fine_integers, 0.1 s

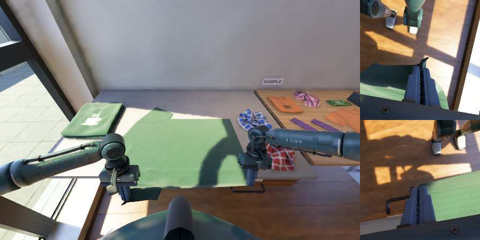R 376 -295 852, -41 0 -91, 0 100 0, 2. L 299 189 903, -29 -1 -96, -1 100 -1, 3. Base. Head 0 41. Camera 113 0 1420, 75 0 -66, 0 -100 0
37607,-29511,85150,19,-27163,-34,200,29932,18948,90266,115,-28436,137,330,0,0,0,-8,7218

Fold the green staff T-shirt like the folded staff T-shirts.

37229,-29496,84921,29,-27435,-47,0,28544,19001,89277,129,-28649,131,0,-5,-10,0,-8,7229
